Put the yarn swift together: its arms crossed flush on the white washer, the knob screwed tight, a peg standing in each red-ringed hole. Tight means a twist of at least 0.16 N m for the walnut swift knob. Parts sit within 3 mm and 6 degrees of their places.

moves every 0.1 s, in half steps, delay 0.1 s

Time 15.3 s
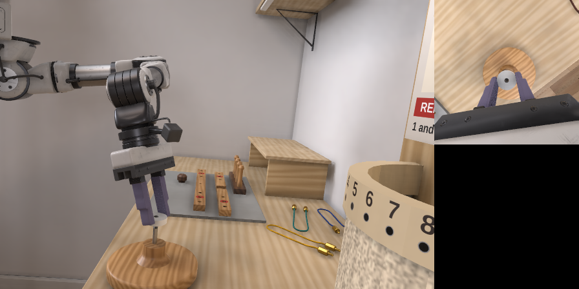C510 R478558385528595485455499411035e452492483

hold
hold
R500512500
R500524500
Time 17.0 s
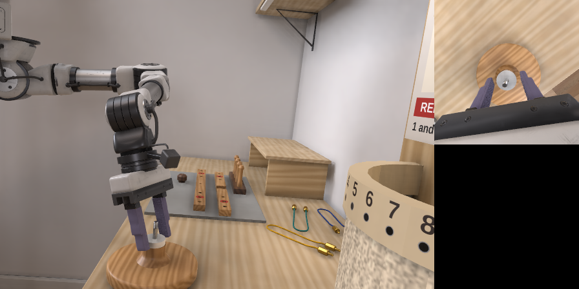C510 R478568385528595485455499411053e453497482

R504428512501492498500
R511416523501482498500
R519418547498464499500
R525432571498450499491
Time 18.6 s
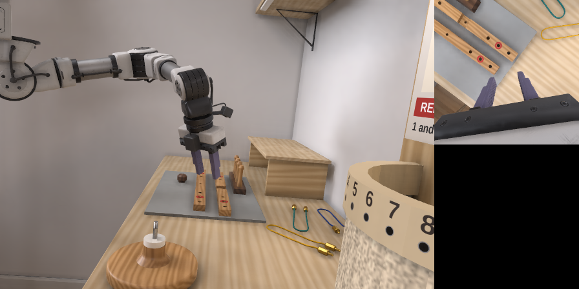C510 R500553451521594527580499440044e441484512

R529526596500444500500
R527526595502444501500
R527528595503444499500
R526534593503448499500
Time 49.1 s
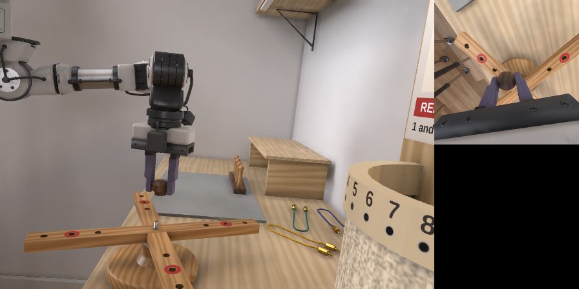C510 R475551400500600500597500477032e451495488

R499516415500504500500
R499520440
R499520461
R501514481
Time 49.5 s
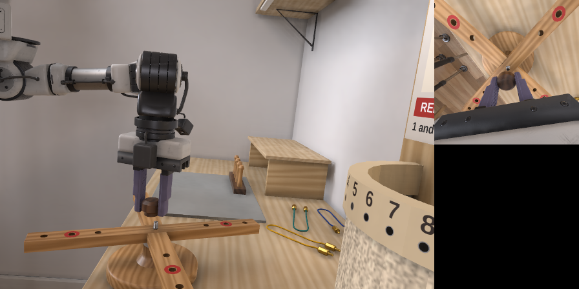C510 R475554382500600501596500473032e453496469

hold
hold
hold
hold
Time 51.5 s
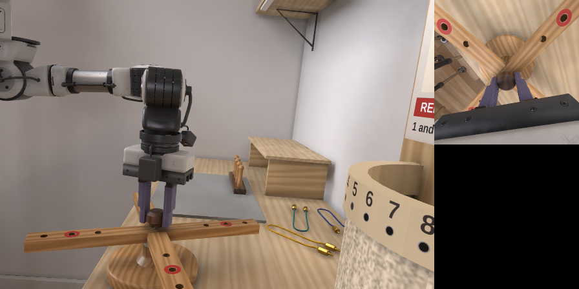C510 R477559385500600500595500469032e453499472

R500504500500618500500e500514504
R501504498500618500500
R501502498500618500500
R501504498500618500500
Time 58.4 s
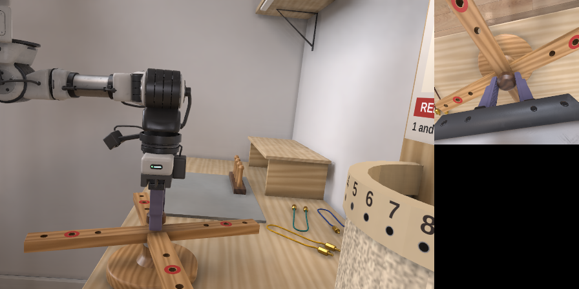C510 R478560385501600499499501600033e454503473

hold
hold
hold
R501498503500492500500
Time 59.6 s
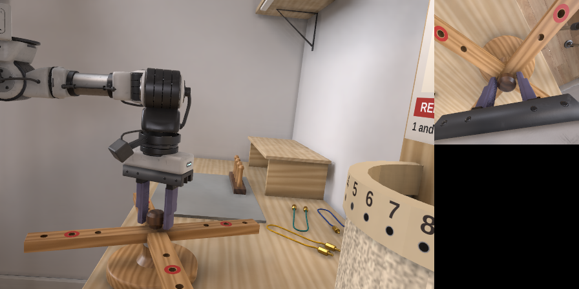C510 R477559384500600500403500524040e454502472

R500500500499382497500e500502500
R500500500500382500500
R500498500500382500500
R500498500499382497500
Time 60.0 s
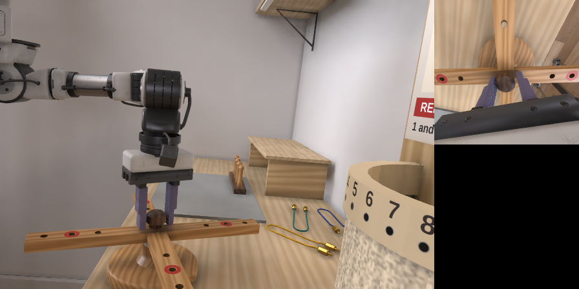C510 R477560384500600500421500439040e453502472

R500500500499382497500
R499502502500382500500
R500500500500382500500e501500498
R500500500498382499500
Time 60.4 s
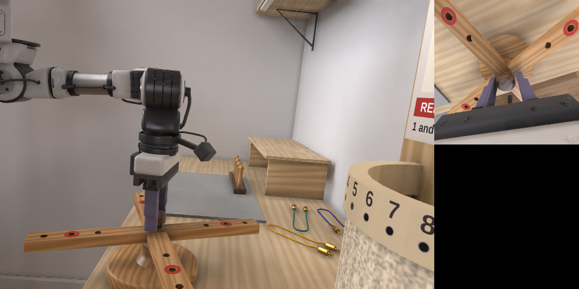C510 R477560385500600500498500400040e453501472

R500500500498382499500
R500502500500390500485
R501500498500430500500
R500500500
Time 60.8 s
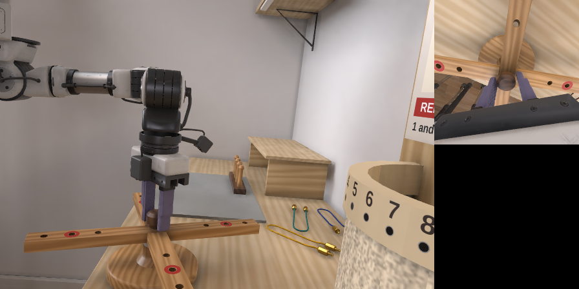C510 R477560385500600500572500431040e453500472

hold
hold
R500500500501500498500
hold
R500500500500500500500
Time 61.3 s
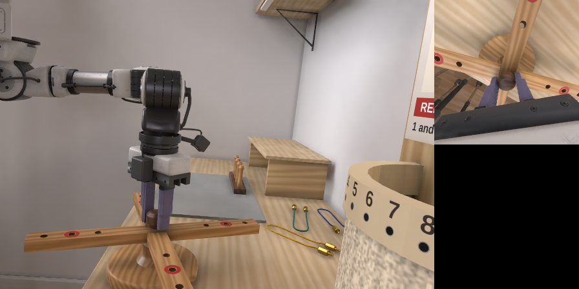C510 R477560385500600500575500434033e453500472

hold
R500500500500508500500
R500500500500546500500
R500500500500584500500
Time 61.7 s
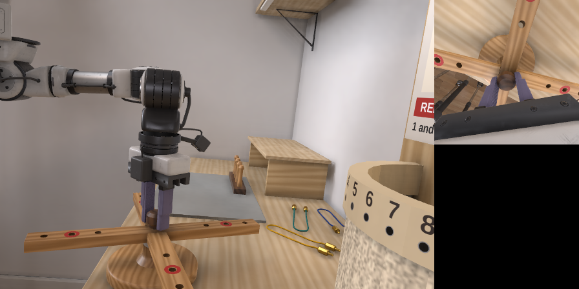C510 R477560385500600500571500429033e453500472

R502500501500602500500
R503500499502606501500e500512500
R503500499502606501500
R503500499502606501500
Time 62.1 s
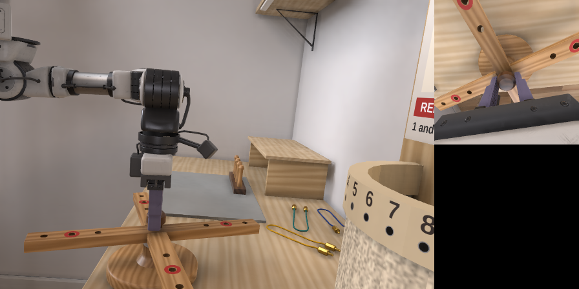C510 R477560385501600500502500400033e453501472

R503500499502606501500
R501500496502606501500
R501500496502608501500
R501500496500608500500
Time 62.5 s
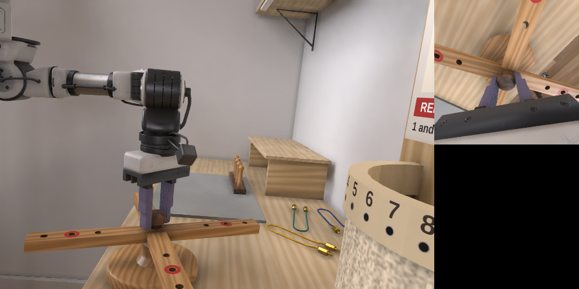C510 R477560385500600500429500429033e454502473

R502500494500606500500
R500500494500606500500
R500500494500608500500
R498500493500608500500
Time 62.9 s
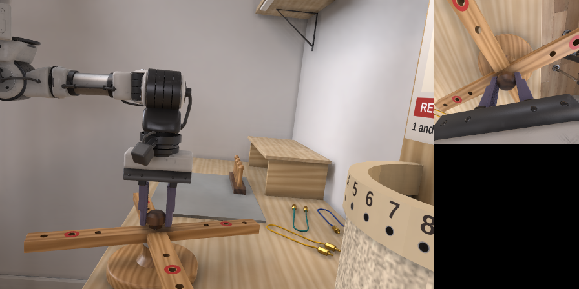C510 R477560385500600500400500502033e454502473

R498500493500606500500e501510498
R498500495499606502500
R496500494499608502500
R496500494501608503500
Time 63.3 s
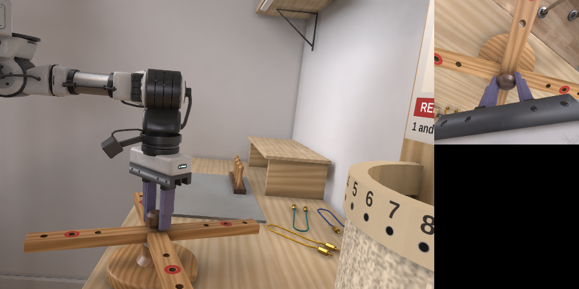C510 R478560385501600500432501574033e454503473

R496500494501606503500
R495500496501600503514
R495498496501562503507e500506494
R495498496501522503500
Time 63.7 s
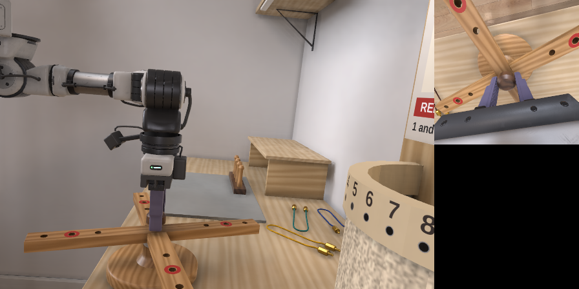C510 R478560385501600500500500600033e454502473

hold
R496500499
hold
R500500500500492500500
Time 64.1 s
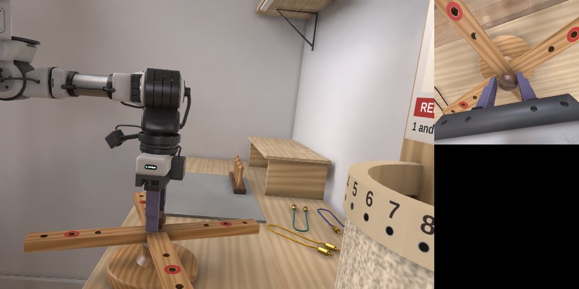C510 R477560384500600500504500600040e454503472

R500500500500450500500
R500500500500406500500
R500500500498386499500
R500500500499382497500
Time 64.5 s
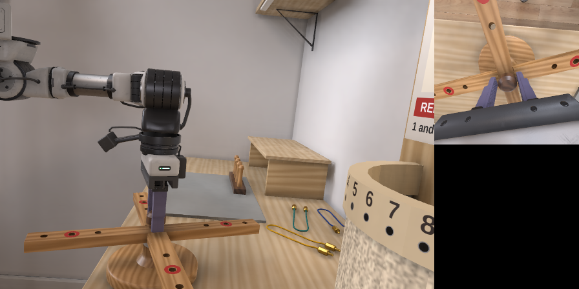C510 R477560384500600500458500591040e454503472

R500500500500382500500
R500500500500382500500
R500500500498382499500
R500500500499382497500
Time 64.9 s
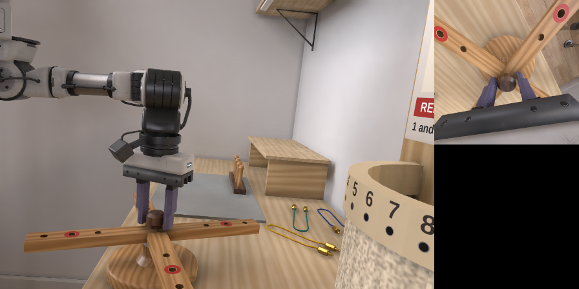C510 R477560384500600500403500524040e454502472

R502500501501382498500e499504502
R500500500500382500500
R500500500498380499500
R500500500498380499500
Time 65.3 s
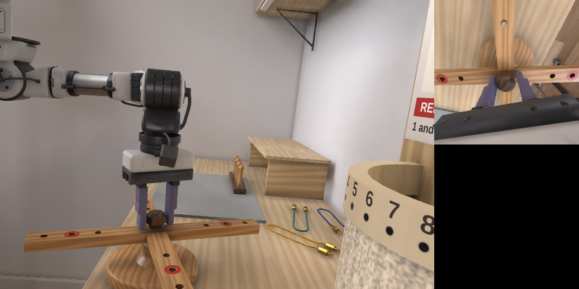C510 R477560384500600500421500439040e454502472

R500500500500382500500
R500500500500382500500
R500500500501382498500
R499500502501382498500
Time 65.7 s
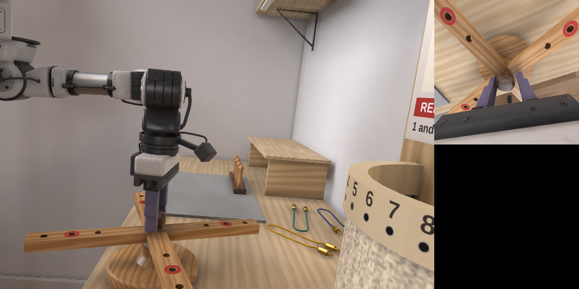C510 R477560384500600500499500400040e454501472

R500500500498382499500
R500500500498390499485
R500500500500432500500
R500500500500476500500
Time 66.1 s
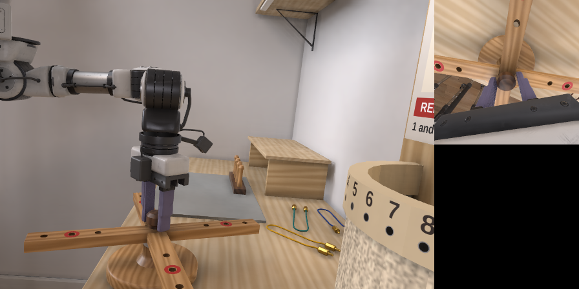C510 R477560385500600500572500431040e453500472

R500500500
hold
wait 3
R500500500500546500500
R500500500500590500500e501508498
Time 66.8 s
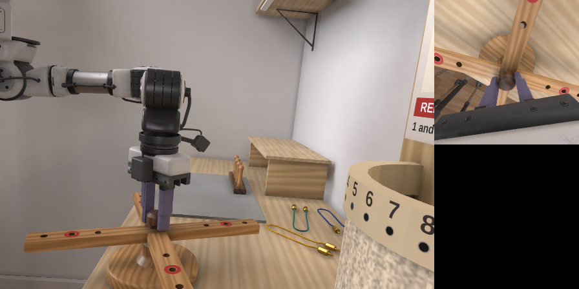C510 R477560385500600500575500434032e453500472

R500500500500604500500
R501500498502606501500
R501500498502608501500
R501500498502606501500
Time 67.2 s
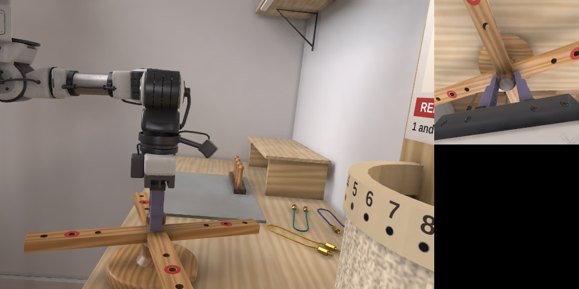C510 R477560385501600500512500401033e453501472

R501500498502606501500
R501500496502606501500
R501500496502606501500
R501500496500608500500
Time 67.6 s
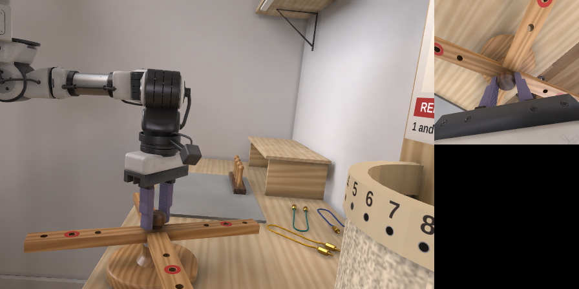C510 R477560385500600500437500423033e453501473

R500500496500608500500
R500500496500606500500
R500500496500606500500e501508498
R498500495502608501500
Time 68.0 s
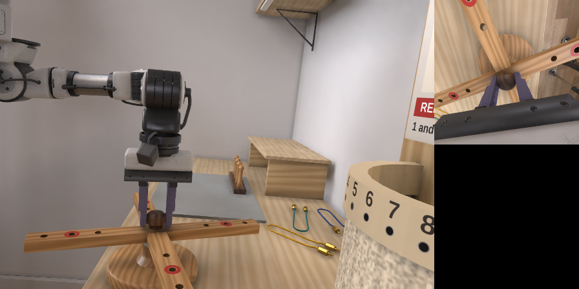C510 R477560385501600500400501492032e453502473

R498500495502608501500
R498500495501606503500
R498500495501606503500
R496500494501608503500
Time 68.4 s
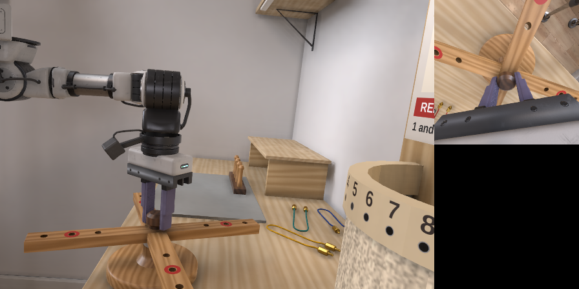C510 R477560385501600500425501567033e454502473

R495500496501608503500
R495500496501600503515
R495500496501562503507
hold
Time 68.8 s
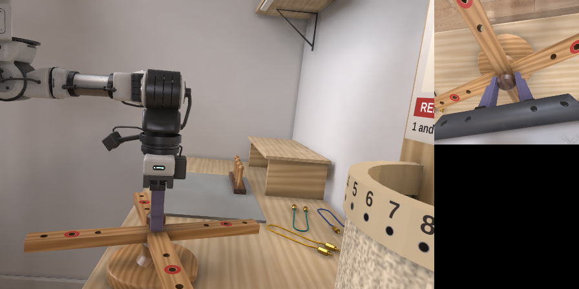C510 R478560385501600499495501600032e454503473

hold
R496500499502500501500
hold
R500500500500492500500
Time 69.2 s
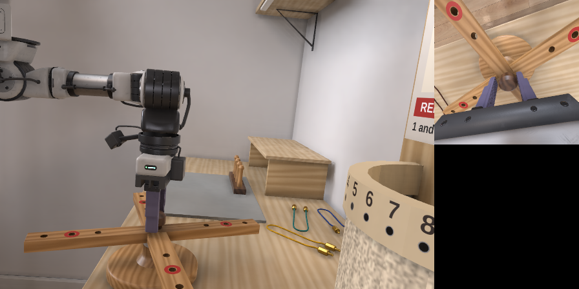C510 R477560384501600500505500600039e454503472

R500500500500450500500e500504500
R500500500500406500500
R500500500500386500500
R500500500498382499500
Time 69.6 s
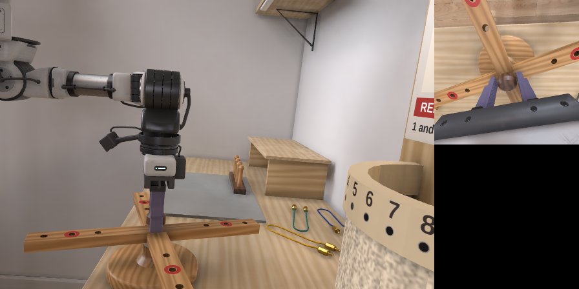C510 R477560385501600500468500595039e454503472

R500500500498382499500
R500500500500382500500
R500500500500382500500e500506500
R500500500501382498500
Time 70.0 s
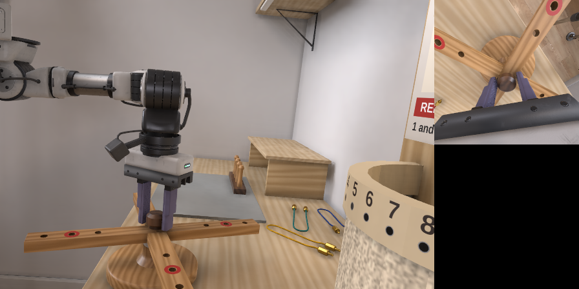C510 R477560385500600500406500535039e454502472

R500500500499382497500
R500500500498382499500
R500500500498380499500
R500500500500380500500
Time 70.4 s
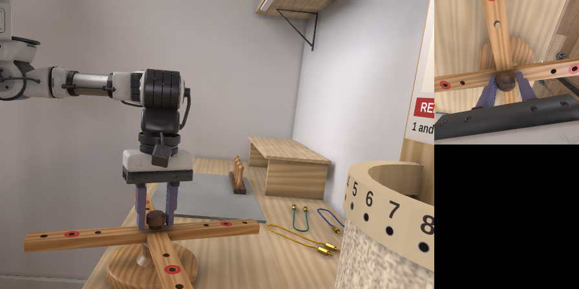C510 R477560385500600500414500449039e454502472

R500500500500382500500
R500500500501382498500
R500500500501382498500
R500500500498382499500
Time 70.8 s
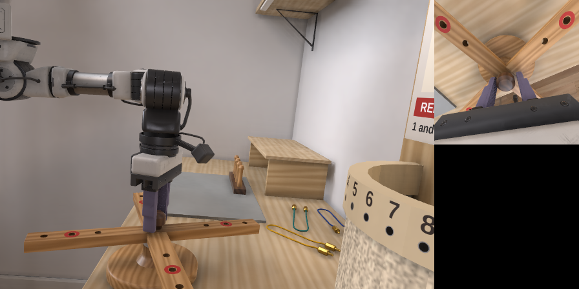C510 R477560385500600500488500401039e454501472

R500500500498382499500
R500500500500390500485
R500500500500432500500e500504500
R500500500500476500500
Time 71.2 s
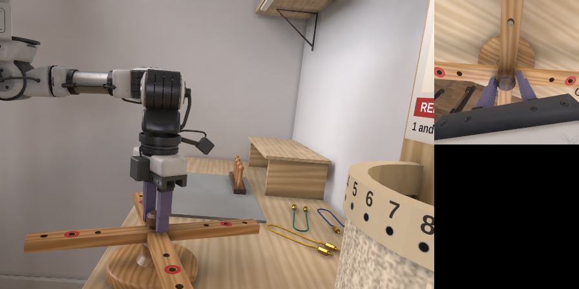C510 R477560385500600500568500427039e453500472

hold
hold
hold
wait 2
R500498500500546500500
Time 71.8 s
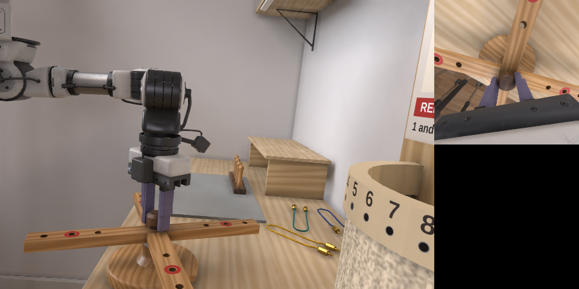C510 R477560385500600500575500434033e453501472

R500498500500590500500
R500498500500604500500
R501498498500606500500
R501498498502608501500
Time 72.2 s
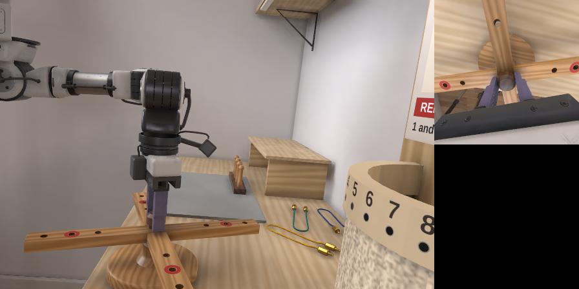C510 R477560385500600500532500405033e454501472

R501498498502606501500
R501498498502606501500
R501498498502606501500
R501498496500606500500
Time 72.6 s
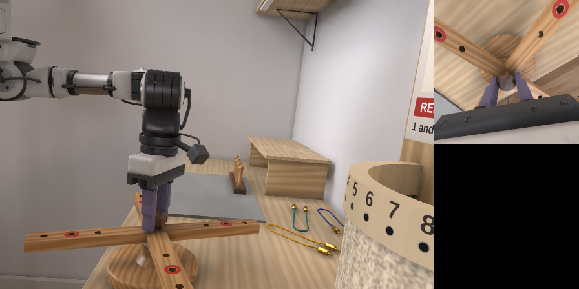C510 R477560385500600500453500412033e453501473

R501498496500608500500e501510498
R500498496500608500500
R500498496500606500500
R500498496500606500500
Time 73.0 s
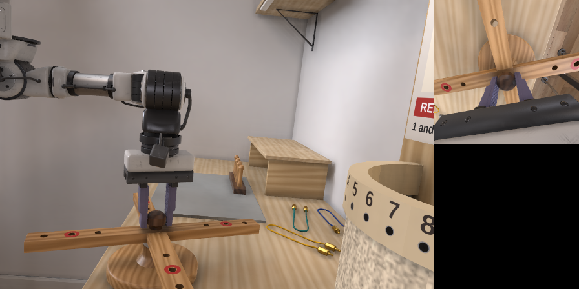C510 R477560385500600500404500473033e454503473

R498498495500608500500
R498498495500608500500
R498498495502606501500
R498498495502606501500
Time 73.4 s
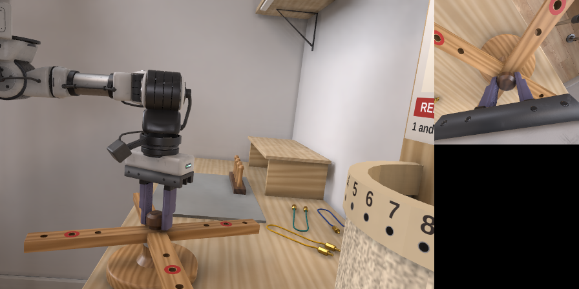C510 R477560385501600500414501551033e454503473

R498498495501608503500e500506494
R495498496501608503500
R495498496501600503515
R495498496501562503507
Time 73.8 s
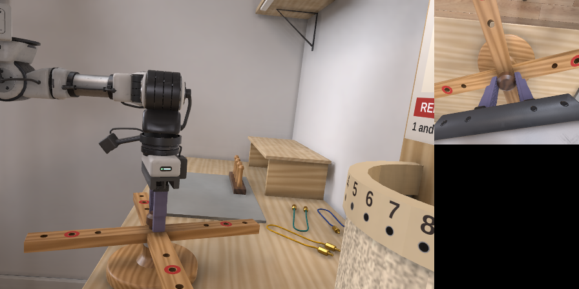C510 R478560385501600500477501597033e454503473

hold
R495498496502504501500
hold
hold
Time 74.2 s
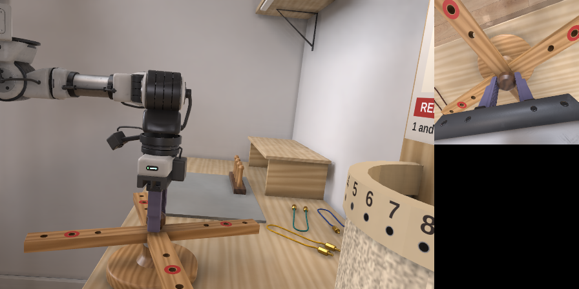C510 R478560385501600500505500600033e454503473

hold
R499500502
R501502503500490500500
R500502500500452500500
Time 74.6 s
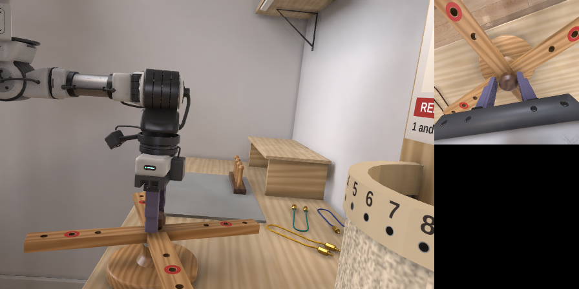C510 R477560384501600500505500600040e454503472

R500500500500410500500
R500500500500390500500
R500500500498386499500
R500500500498386499500e501502498
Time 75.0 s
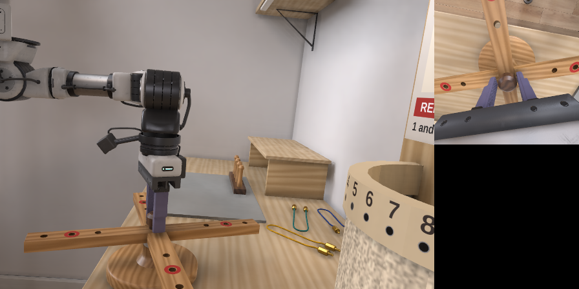C510 R477560385500600500450500587040e454503472

R499500502500386500500
R500500500500386500500
R500498500501388498500
R500500500501388498500e501502498
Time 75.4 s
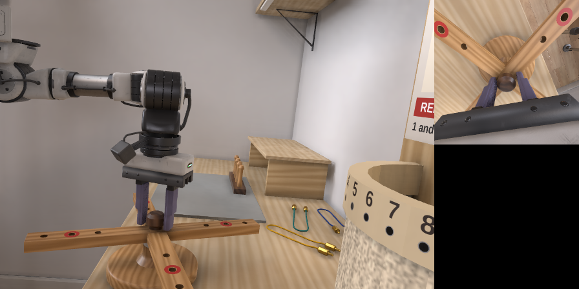C510 R477560385500600500402500518040e454502472

R500500500498386499500
R500502500498386499500
R500502500500386500500
R500500500501386498500
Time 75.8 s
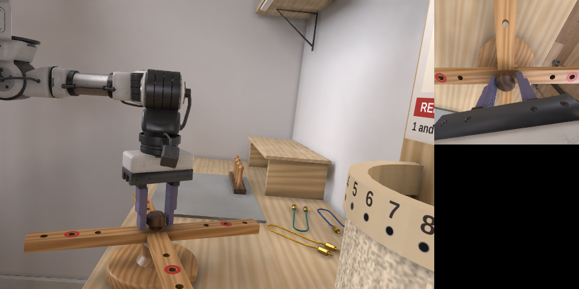C510 R477560385500600500422500438040e454502472

R500500500499386497500
R500500500498388499500
R502498501500388500500
R500500500500386500500
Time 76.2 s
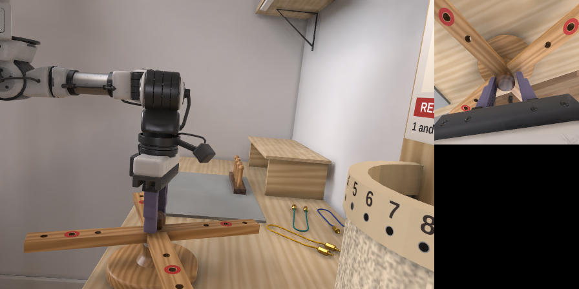C510 R477560385500600500496500400040e454501472

R498500499501386498500
R500500500501386498500e499502502
R500500500498394499485
R500500500498434499500
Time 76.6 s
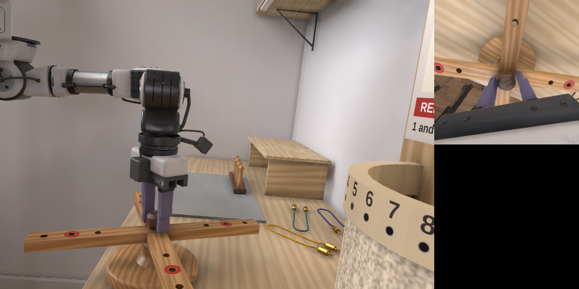C510 R477560385501600501574500432040e454501472

R500498500500478500500
hold
hold
hold
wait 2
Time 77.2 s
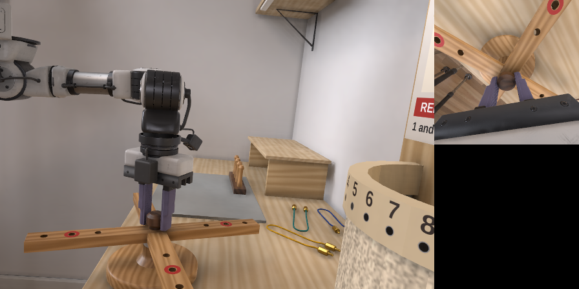C510 R477560385501600500590499456033e454501472

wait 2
R498498499500548500500
R498498499502596501500
R498498499502612501500
R500498500502612501500
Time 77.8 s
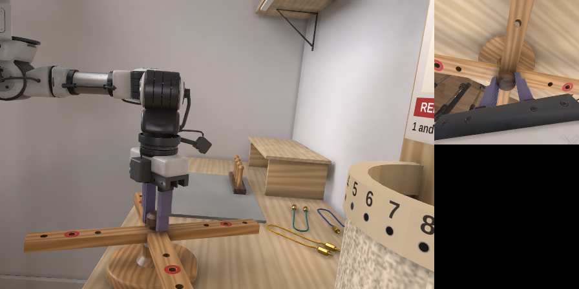C510 R477560385501600500561499421033e454501472

R500498500501612503500
R500498500502612501500
R501498498502614501500e500508494
R501498498502614501500
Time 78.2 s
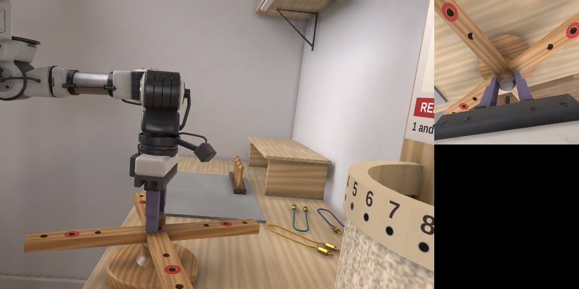C510 R477560385500600500481500402033e453501473

R501498498502614501500
R499498497502614501500
R500498496500612500500
R500498496500612500500
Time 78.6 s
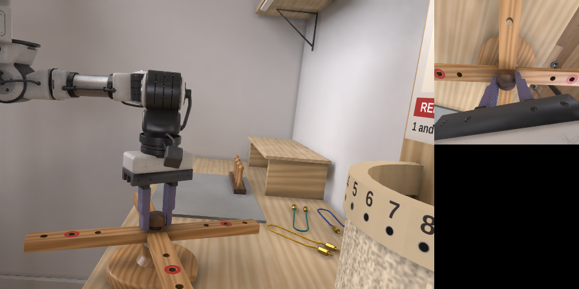C510 R477560385500600500413500451033e453503473

R500498496500614500500
R498498495500614500500
R498498495500614500500
R498498495501614503500
